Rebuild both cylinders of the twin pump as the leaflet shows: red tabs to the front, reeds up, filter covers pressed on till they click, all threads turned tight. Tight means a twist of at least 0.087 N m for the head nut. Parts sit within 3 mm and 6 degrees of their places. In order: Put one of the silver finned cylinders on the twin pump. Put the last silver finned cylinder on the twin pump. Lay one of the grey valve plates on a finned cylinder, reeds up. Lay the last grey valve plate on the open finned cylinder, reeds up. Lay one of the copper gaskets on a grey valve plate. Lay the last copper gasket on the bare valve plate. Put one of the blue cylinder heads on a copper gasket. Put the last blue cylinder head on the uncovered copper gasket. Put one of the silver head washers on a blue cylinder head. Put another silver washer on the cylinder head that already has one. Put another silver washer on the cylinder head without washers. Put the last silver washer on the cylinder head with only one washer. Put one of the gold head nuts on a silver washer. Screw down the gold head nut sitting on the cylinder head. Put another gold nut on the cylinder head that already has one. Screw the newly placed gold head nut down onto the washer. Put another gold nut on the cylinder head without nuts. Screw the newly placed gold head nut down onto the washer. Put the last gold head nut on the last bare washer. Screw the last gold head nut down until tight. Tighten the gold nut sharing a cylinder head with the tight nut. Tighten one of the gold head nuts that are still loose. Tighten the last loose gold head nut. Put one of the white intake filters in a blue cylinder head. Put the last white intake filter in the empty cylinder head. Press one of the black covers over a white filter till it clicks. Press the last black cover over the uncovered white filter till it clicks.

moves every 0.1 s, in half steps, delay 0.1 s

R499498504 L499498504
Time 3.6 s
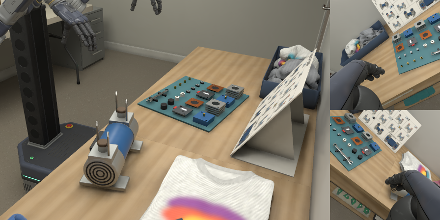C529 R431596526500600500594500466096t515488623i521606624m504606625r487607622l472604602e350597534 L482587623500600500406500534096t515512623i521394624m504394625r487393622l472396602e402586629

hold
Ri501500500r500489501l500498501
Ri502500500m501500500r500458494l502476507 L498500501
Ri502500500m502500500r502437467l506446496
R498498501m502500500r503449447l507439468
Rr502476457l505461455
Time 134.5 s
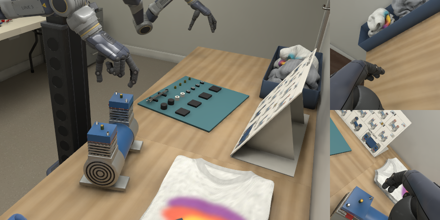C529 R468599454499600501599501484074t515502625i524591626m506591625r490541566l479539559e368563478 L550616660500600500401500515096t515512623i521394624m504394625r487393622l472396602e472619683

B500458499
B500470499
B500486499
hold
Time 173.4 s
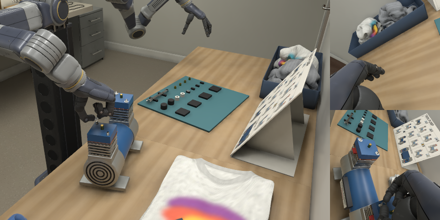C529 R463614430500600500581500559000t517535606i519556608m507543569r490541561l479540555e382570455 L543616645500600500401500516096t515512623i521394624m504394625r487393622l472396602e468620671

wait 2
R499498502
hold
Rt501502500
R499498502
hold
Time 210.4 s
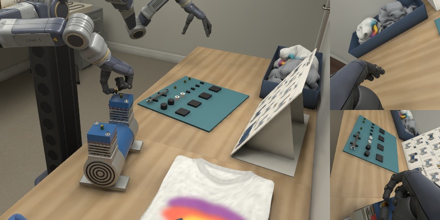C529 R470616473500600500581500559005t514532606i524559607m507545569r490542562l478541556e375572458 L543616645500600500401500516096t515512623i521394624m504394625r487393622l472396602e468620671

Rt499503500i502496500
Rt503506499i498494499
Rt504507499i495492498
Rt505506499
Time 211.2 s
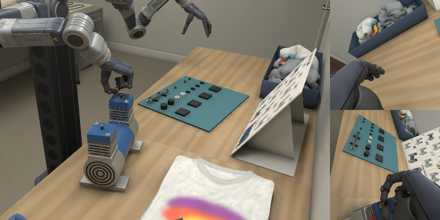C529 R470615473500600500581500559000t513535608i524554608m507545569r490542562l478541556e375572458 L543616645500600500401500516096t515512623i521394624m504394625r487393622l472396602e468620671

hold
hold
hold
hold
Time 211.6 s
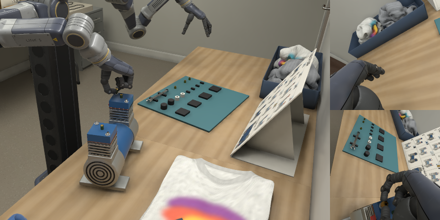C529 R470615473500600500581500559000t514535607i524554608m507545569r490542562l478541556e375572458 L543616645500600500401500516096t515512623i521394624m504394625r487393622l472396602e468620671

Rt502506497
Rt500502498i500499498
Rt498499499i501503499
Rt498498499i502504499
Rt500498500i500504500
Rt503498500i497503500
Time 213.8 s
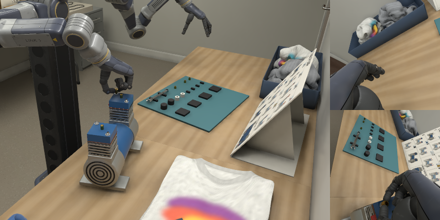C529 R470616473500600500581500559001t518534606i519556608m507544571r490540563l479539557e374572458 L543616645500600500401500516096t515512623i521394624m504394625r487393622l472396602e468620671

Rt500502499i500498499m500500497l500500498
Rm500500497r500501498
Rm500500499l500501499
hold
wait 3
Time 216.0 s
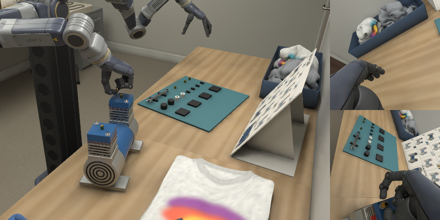C529 R470616473500600500581500559000t510537606i526553607m507544573r490541566l479540559e375572458 L543616645500600500401500516096t515512623i521394624m504394625r487393622l472396602e468620671

Rt505505499i496495498
Rt505504499
Rm500500501
Rt506504498i498497498l501500501
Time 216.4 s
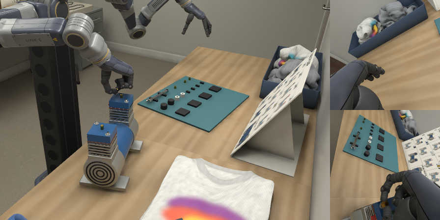C529 R470615473500600500581500559000t511536607i524554608m507545574r490541566l479540559e375572458 L543616645500600500401500516096t515512623i521394624m504394625r487393622l472396602e468620671

Rt506504497i497497497r500500501
Rt507504497
Ri497496497
Rt506505498
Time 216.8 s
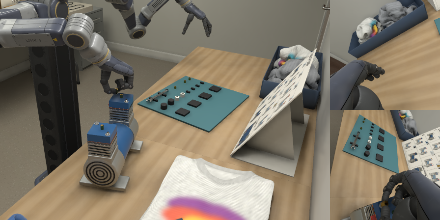C529 R470616473500600500581500559000t516535607i521555607m507544574r491541567l479540560e375572458 L543616645500600500401500516096t515512623i521394624m504394625r487393622l472396602e468620671

Rt504506497
Rt502499499i499502500
Rt501498499i498505500
Rt501497499i499506500
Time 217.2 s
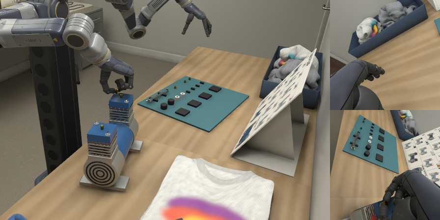C529 R470616473500600500581500559004t519533606i518558607m507544574r491541567l479540560e375572458 L543616645500600500401500516096t515512623i521394624m504394625r487393622l472396602e468620671

Rt498498500i501504500
Rt494500500i506501500
Rt490502500i508498500
Rt491502500i508496500
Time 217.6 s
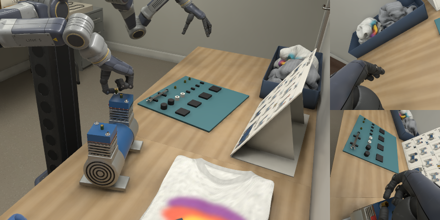C529 R470616473500600500581500559005t511533606i525560607m507544575r491541567l479540560e375572458 L543616645500600500401500516096t515512623i521394624m504394625r487393622l472396602e468620671

Rt495503500i504495500
Rt501505500i499494499
Rt505508499i496492498
Rt506506499i496493498
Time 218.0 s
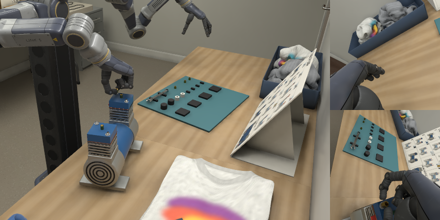C529 R470616473500600500581500559000t510537606i526553607m507544575r491541567l479540560e375572458 L543616645500600500401500516096t515512623i521394624m504394625r487393622l472396602e468620671

hold
Rt505504498i496497498
Rt505504498
Rt506504497i496497497
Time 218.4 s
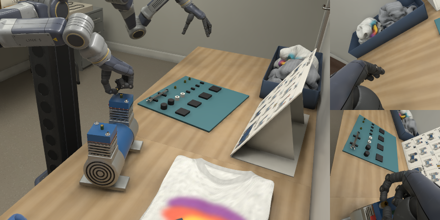C529 R470615473500600500581500559000t512536607i524554608m507544575r491541567l479540560e375572458 L543616645500600500401500516096t515512623i521394624m504394625r487393622l472396602e468620671

Rt506505497i497496497
Rt506505497i497496497
Rt505505497
Rt505506497
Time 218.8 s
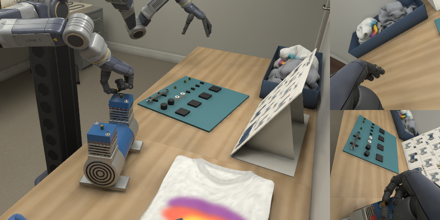C529 R470616473500600500581500559000t517534607i519555608m507544575r491541567l479540560e375572458 L543616645500600500401500516096t515512623i521394624m504394625r487393622l472396602e468620671

Rt502500500i499501500
Rt501499500i499503500
Rt501498499i499506500
Rt500498499i501505500
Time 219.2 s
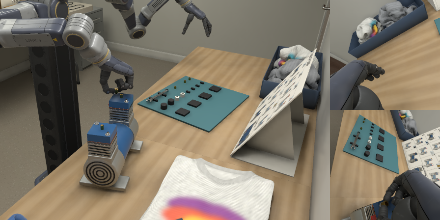C529 R470616473500600500581500559003t519533607i518558608m507544575r491541567l479540560e374572458 L543616645500600500401500516096t515512623i521394624m504394625r487393622l472396602e468620671

Rt496499499i504502500
Rt492500500i508499500
Rt490502500i509496500
Ri505496500
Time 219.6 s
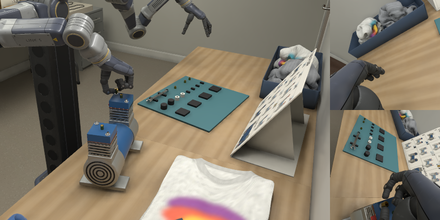C529 R470616473500600500581500559005t511532606i526559608m507544575r491541567l479540560e375572458 L543616645500600500401500516096t515512623i521394624m504394625r487393622l472396602e468620671

Rt498504500i500495499
Rt503507499i496493498
Rt505508498i495492497
Rt505505499i497495498
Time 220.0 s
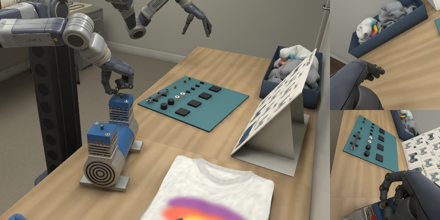C529 R470615473500600500581500559000t510537606i525554607m507544575r491541567l479540560e375572458 L543616645500600500401500516096t515512623i521394624m504394625r487393622l472396602e468620671

hold
Rt505504498i497496498
Rt506504498
Rt506504497i496496497
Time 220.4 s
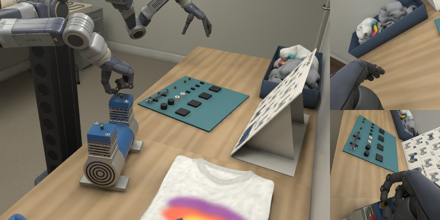C529 R470615473500600500581500559000t513535607i523554608m507544575r491541567l479540560e375572458 L543616645500600500401500516096t515512623i521394624m504394625r487393622l472396602e468620671

Rt507505497i497496497
Ri497496497
Rt505506497
Rt504506497
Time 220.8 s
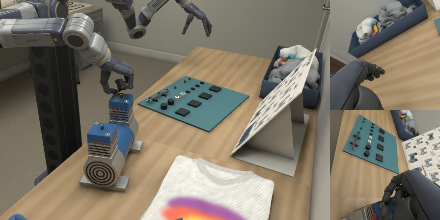C529 R470616473500600500581500559000t517535607i519555608m507544575r491541567l479540560e375572458 L543616645500600500401500516096t515512623i521394624m504394625r487393622l472396602e468620671

Rt502499500i499502500
Rt502498499i499505500
Rt501497499
Rt497498499i502504500
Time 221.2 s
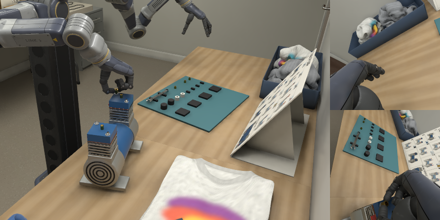C529 R470616473500600500581500559005t519532606i518560608m507544575r491541567l479540560e374572458 L543616645500600500401500516096t515512623i521394624m504394625r487393622l472396602e468620671

Rt493500500i507501500
Rt490502501i509498500
Rt491503501i507496500
Rt496504500i502495500
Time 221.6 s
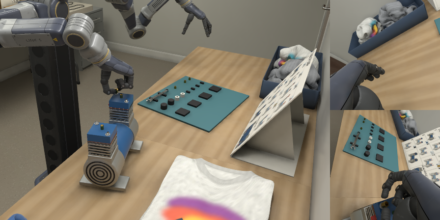C529 R470616473500600500581500559004t509533607i527559608m507544575r491541567l479540560e375572458 L543616645500600500401500516096t515512623i521394624m504394625r487393622l472396602e468620671

Rt502506499i498493499
Rt505507498i496492497
Rt506505499i496494498
hold
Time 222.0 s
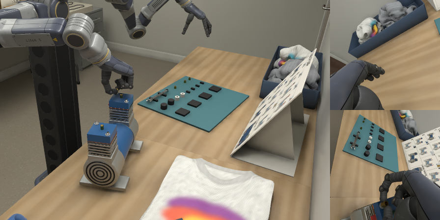C529 R470616473500600500581500559000t510537606i526553607m507544575r491541567l479540560e375572458 L543616645500600500401500516096t515512623i521394624m504394625r487393622l472396602e468620671

hold
Rt505504497i497496497
Rt506504497
Rt506504497i496497497
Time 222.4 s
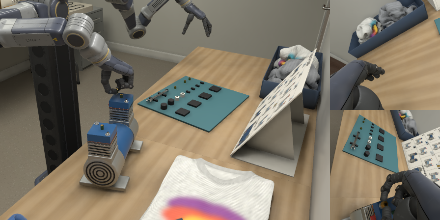C529 R470615473500600500581500559000t513535607i523554608m507544575r491541567l479540560e375572458 L543616645500600500401500516096t515512623i521394624m504394625r487393622l472396602e468620671

Rt506505497
Rt505505497i497496497
Rt505506497
Rt502499500i499501500
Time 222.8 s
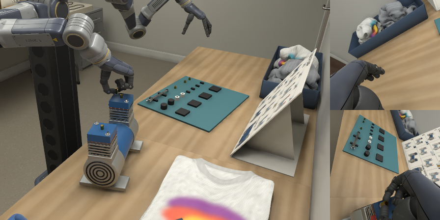C529 R470616473500600500581500559000t518534607i519555608m507544575r491541567l479540560e375572458 L543616645500600500401500516096t515512623i521394624m504394625r487393622l472396602e468620671

Rt502498500i500504500
Rt501497499i499506500
Rt499498499i501504500
Rt495500500i505502500
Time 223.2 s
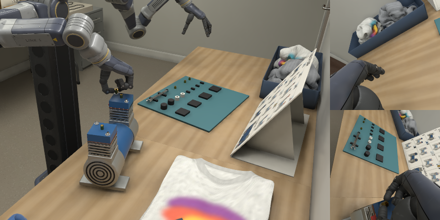C529 R470616474500600500581500559006t519532606i518561608m507544575r491541567l479540560e374572458 L543616645500600500401500516096t515512623i521394624m504394625r487393622l472396602e468620671

Rt491501500i509498500
Rt490502500i508497500
Rt494503500i504496500
Rt499505500i499494499
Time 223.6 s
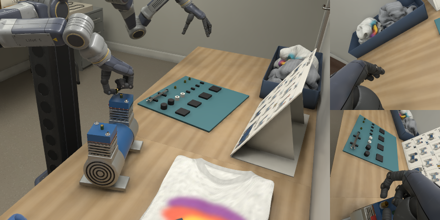C529 R470616473500600500581500559003t508533606i528558608m507544575r491541567l479540560e375572458 L543616645500600500401500516096t515512623i521394624m504394625r487393622l472396602e468620671

Rt504507499i496492498
Rt505508498i495492497
Rt505505498i497496498
Rt505504498
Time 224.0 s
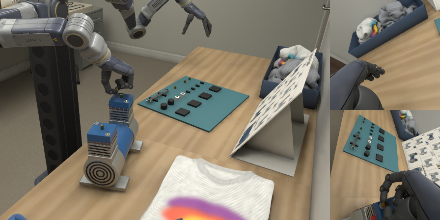C529 R470615473500600500581500559000t510537607i525554608m507544575r491541567l479540560e375572458 L543616645500600500401500516096t515512623i521394624m504394625r487393622l472396602e468620671

Rt506504498
Rt506504497i497496497
R498500501t506504497i496497497
Rt506505497
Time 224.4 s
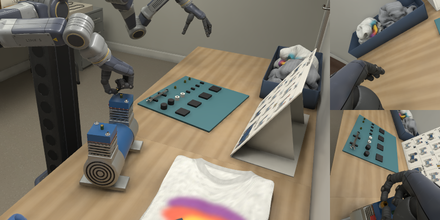C529 R470616473499600500581500559000t514535607i522555608m507544575r491541567l479540560e375572458 L543616645500600500401500516096t515512623i521394624m504394625r487393622l472396602e468620671

Rt505505497i497496497
Rt505506497
Ri500495498
Rt502499500i500503500
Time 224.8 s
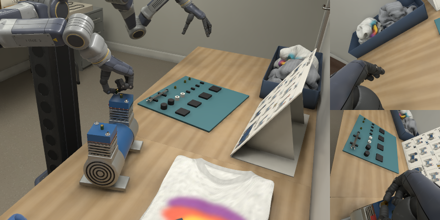C529 R470616473500600500581500559000t518534606i519555608m507544575r491541567l479540560e375572458 L543616645500600500401500516096t515512623i521394624m504394625r487393622l472396602e468620671

Rt501497499i499506500
Rt500497500i499506500
Rt496499500i503503500
Rt492501500i507499500
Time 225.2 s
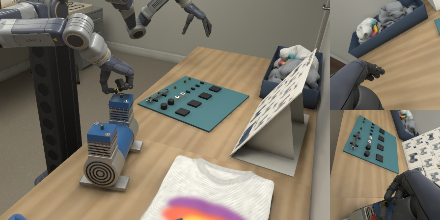C529 R470616473500600500581500559006t518532606i519561608m507544575r491541567l479540560e375572458 L543616645500600500401500516096t515512623i521394624m504394625r487393622l472396602e468620671

Rt490502500i509496500
Rt492503500i506496500
Rt498504500i502495500
Rt503506499i498493498
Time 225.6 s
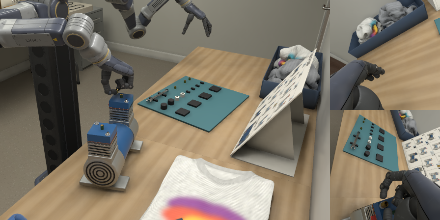C529 R470616473500600500581500559001t508535606i528557608m507544575r491541567l479540560e375572458 L543616645500600500401500516096t515512623i521394624m504394625r487393622l472396602e468620671

Rt505507498i495492497
Rt505505499
Ri497496498
Rt505504498i497496498
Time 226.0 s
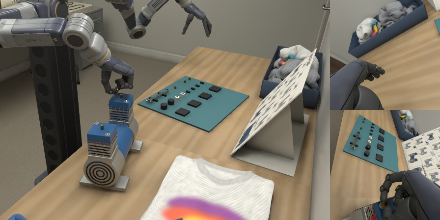C529 R470615473500600500581500559000t510537607i525554608m507544575r491541567l479540560e375572458 L543616645500600500401500516096t515512623i521394624m504394625r487393622l472396602e468620671

Rt506504497
Rt506504497i496496497
Rt507504497i497496497
Rt506505497i497496497
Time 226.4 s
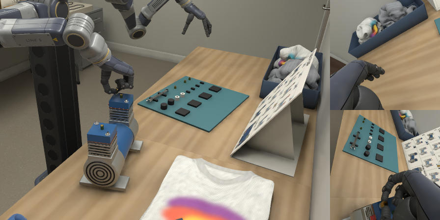C529 R470616473499600500581500559000t515535607i521555608m507544575r491541567l479540560e375572458 L543616645500600500401500516096t515512623i521394624m504394625r487393622l472396602e468620671

Rt505506497
Rt504506497
Rt502499500i499502500
Rt501498499i499505500
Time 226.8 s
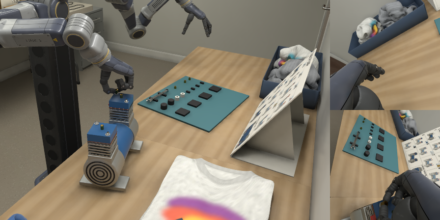C529 R470616473500600500581500559001t518534607i519556608m507544575r491541567l479540560e375572458 L543616645500600500401500516096t515512623i521394624m504394625r487393622l472396602e468620671

Rt501497499i499506500
Rt498498499i502504500
Rt494500500i506501500
Rt490502501i509498500
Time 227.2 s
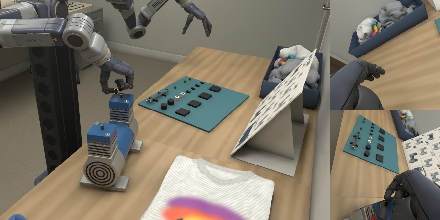C529 R470616473500600500581500559006t517532606i521561608m507544575r491541567l479540560e375572458 L543616645500600500401500516096t515512623i521394624m504394625r487393622l472396602e468620671

Rt490503501i507496500
Rt495503500i503495500
Rt501505499i499494499
Rt505507498i496492498
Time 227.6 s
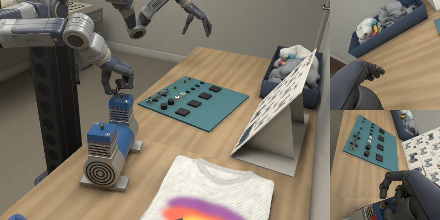C529 R470616473500600500581500559000t509536606i527554607m507544575r491541567l479540560e375572458 L543616645500600500401500516096t515512623i521394624m504394625r487393622l472396602e468620671

Rt506506499i496494498
hold
Ri497496498
Rt506504498i497496497
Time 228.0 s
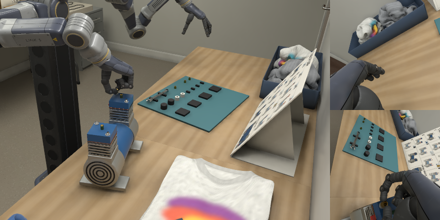C529 R470615473500600500581500559000t511537607i525554608m507544575r491541567l479540560e375572458 L543616645500600500401500516096t515512623i521394624m504394625r487393622l472396602e468620671

Rt506504497i496496497
Rt506504497i496496497
Rt506505497i497496497
Rt505505497i498496497
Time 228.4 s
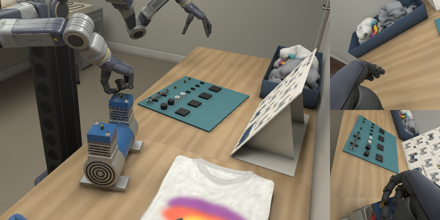C529 R470616473499600500581500559000t515535607i520555608m507544575r491541567l479540560e375572458 L543616645500600500401500516096t515512623i521394624m504394625r487393622l472396602e468620671

Rt505506497
Rt503499500i499501500
Ri499503500
Rt501497499i499506500
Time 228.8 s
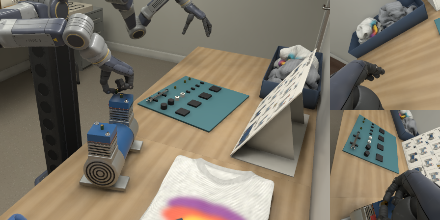C529 R470616473499600500581500559003t519533607i518557608m507544575r491541567l479540560e375572458 L543616645500600500401500516096t515512623i521394624m504394625r487393622l472396602e468620671

Rt499498499i500505500
Rt495499499i504502500
Rt491501500i508499500
Rt490502501i509496500
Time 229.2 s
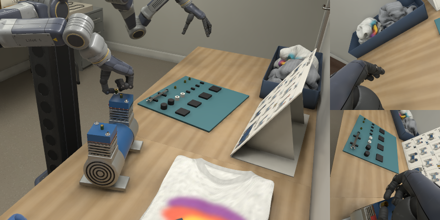C529 R470616473500600500581500559006t514532606i522561608m507544575r491541567l479540560e375572458 L543616645500600500401500516096t515512623i521394624m504394625r487393622l472396602e468620671

Rt493503501i505496500
Rt499504500i501495499
Rt504507498i497493498
Rt506508497i496492497
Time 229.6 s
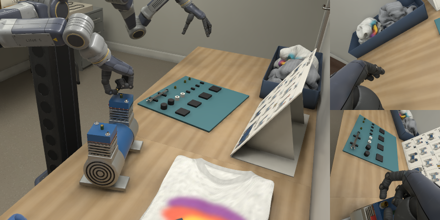C529 R470616473500600500581500559000t509536606i527554607m507544575r491541567l479540560e375572458 L543616645500600500401500516096t515512623i521394624m504394625r487393622l472396602e468620671

Rt505505499i496495498
hold
Rt505504498
Rt506504497i497496497
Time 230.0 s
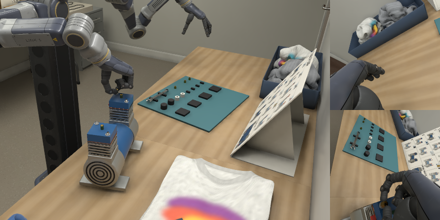C529 R470615473500600500581500559000t511536607i524554608m507544575r491541567l479540560e375572458 L543616645500600500401500516096t515512623i521394624m504394625r487393622l472396602e468620671

Rt506504497i496496497
Rt506504497
Rt506505497i497496497
hold
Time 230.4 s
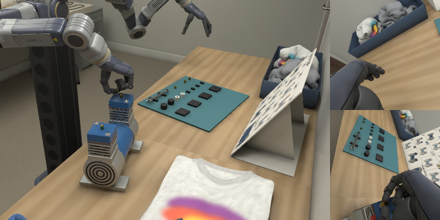C529 R470616473500600500581500559000t516534607i520555608m507544575r491541567l479540560e375572458 L543616645500600500401500516096t515512623i521394624m504394625r487393622l472396602e468620671

Rt504506497
Rt501499499i499502500
Rt501498499i499505500
Rt501497499i500506500
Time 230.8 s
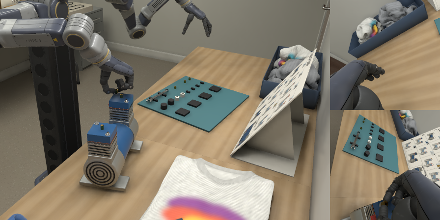C529 R470616473499600500581500559004t519533606i518558608m507544575r491541567l479540560e375572458 L543616645500600500401500516096t515512623i521394624m504394625r487393622l472396602e468620671

Rt498499500i503504500
Rt493500500i506500500
Rt490502500i509497500
Rt491502500
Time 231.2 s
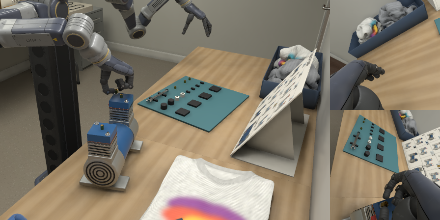C529 R470616473500600500581500559005t512532606i525560608m507544575r491541567l479540560e375572458 L543616645500600500401500516096t515512623i521394624m504394625r487393622l472396602e468620671

Rt496503500i502495500
Rt502506500i498493499
Rt505508499i496492498
Rt506506499i496494498
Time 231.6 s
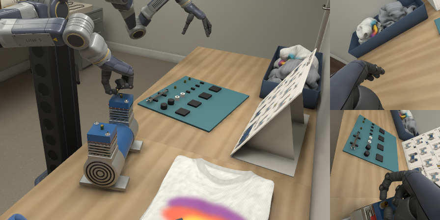C529 R470616473500600500581500559000t510537606i526553607m507544575r491541567l479540560e375572458 L543616645500600500401500516096t515512623i521394624m504394625r487393622l472396602e468620671

hold
Rt505504498
Rt506504497i497496497
Ri497496497
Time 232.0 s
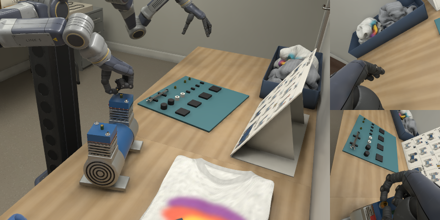C529 R470615473500600500581500559000t512536607i524554608m507544575r491541567l479540560e375572458 L543616645500600500401500516096t515512623i521394624m504394625r487393622l472396602e468620671

Rt506504497i496496497
Rt506505497i497496497
Ri497496497
Rt505506497
